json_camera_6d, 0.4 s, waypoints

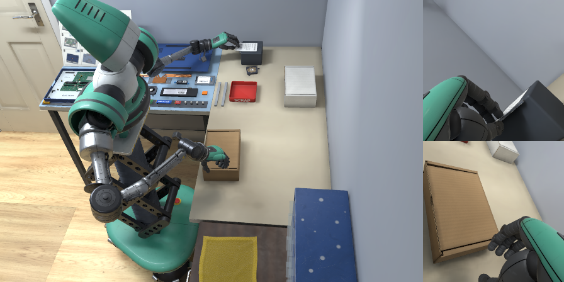R 6 98 1601, 6 69 72, 75 -50 42, 36, tips 15 22 124, 21 72 125, 4 73 125, -12 73 121, -27 75 109. L 134 -507 2231, 85 19 49, -51 55 66, 0, tips 15 -40 124, 22 -56 126, 4 -54 125, -13 -49 122, -28 -50 110. Base. Camera 2170, -9 -68 -73
{"right": {"position": [0.006, 0.098, 1.601], "rotation": [-0.654, -0.515, 0.554, 0.754, -0.505, 0.420], "gripper": 0.036, "thumb": [0.015, 0.022, 0.124], "index": [0.021, 0.072, 0.125], "middle": [0.004, 0.073, 0.125], "ring": [-0.012, 0.073, 0.121], "little": [-0.027, 0.075, 0.109]}, "left": {"position": [0.134, -0.507, 2.231], "rotation": [0.143, 0.814, -0.564, -0.507, 0.549, 0.664], "gripper": 0.000, "thumb": [0.015, -0.040, 0.124], "index": [0.022, -0.056, 0.126], "middle": [0.004, -0.054, 0.125], "ring": [-0.013, -0.049, 0.122], "little": [-0.028, -0.050, 0.110]}, "base": [0.000, 0.000, 0.000]}

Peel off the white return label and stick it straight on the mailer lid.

{"right": {"position": [0.007, 0.098, 1.602], "rotation": [-0.654, -0.515, 0.554, 0.754, -0.505, 0.421], "gripper": 0.036, "thumb": [0.015, 0.022, 0.124], "index": [0.021, 0.073, 0.125], "middle": [0.004, 0.073, 0.125], "ring": [-0.012, 0.073, 0.121], "little": [-0.027, 0.076, 0.109]}, "left": {"position": [0.135, -0.505, 2.233], "rotation": [0.142, 0.813, -0.564, -0.511, 0.548, 0.662], "gripper": 0.000, "thumb": [0.016, -0.048, 0.121], "index": [0.021, -0.049, 0.124], "middle": [0.004, -0.053, 0.125], "ring": [-0.012, -0.047, 0.121], "little": [-0.028, -0.050, 0.110]}, "base": [0.000, 0.000, 0.000]}
